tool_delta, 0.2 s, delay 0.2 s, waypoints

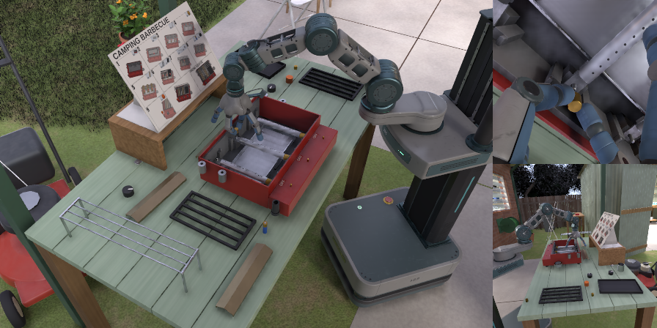R -46 1054 1199, 0 100 0, -50 0 -86, 11, tips 0 -14 157, 97 0 156, 0 16 157, -97 0 156. Base. Camera 1167, -1 72 69, 100 1 0

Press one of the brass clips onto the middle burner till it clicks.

R501499507500500500489t500507497i500500500m500487494r500500499 B500500500
